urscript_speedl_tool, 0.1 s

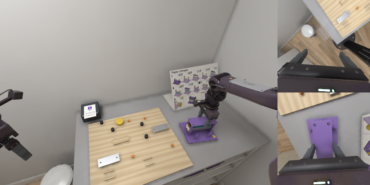R 381 623 489, -1 100 0, -15 0 99, 57. L -385 389 203, 0 100 0, 89 0 -45, 110. Base. Camera 740, 0 64 77, 100 0 0

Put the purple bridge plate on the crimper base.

speedl(in_tool([0.000, -0.001, 0.038, 0.00, 0.00, 0.00]), a=5) # right
rq_move(137) # right
speedl(in_tool([0.000, 0.000, 0.000, 0.00, 0.00, 0.00]), a=5) # left
rq_move(0) # left
set_base([0.000, 0.000, 0.00])
